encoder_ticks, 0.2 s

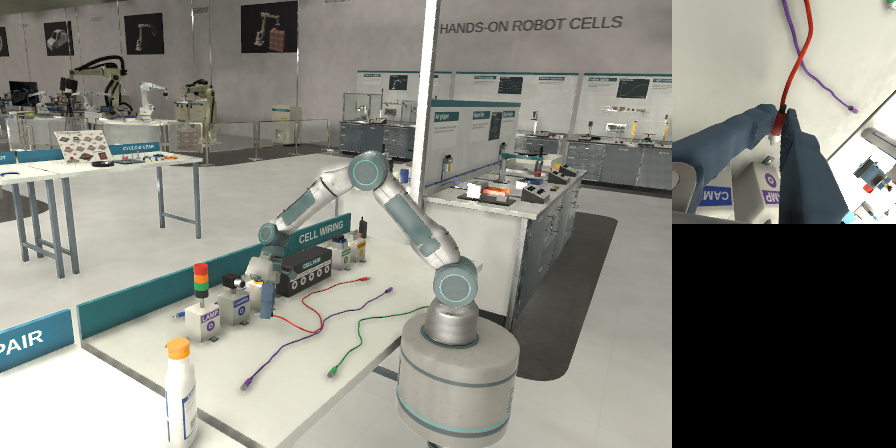R joints -8 37 98 33 56 -33, 561 190 73, -15 43 -89, -31 84 45, 11. Torso joints 227. Base. Camera -143 1298 736, 38 -88 -27, -91 -41 4
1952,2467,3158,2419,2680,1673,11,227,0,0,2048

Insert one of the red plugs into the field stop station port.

2021,2447,3207,2461,2646,1676,0,227,0,0,2048
